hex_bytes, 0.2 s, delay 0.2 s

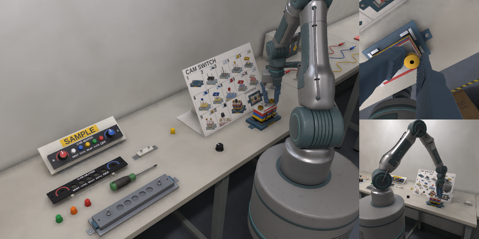R 420 862 1319, 10 99 -1, 99 -10 -10, 23. Base. Camera 956, 0 59 81, 100 0 0

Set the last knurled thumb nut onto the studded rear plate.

7CF7F07FF805777D33CEF800800800
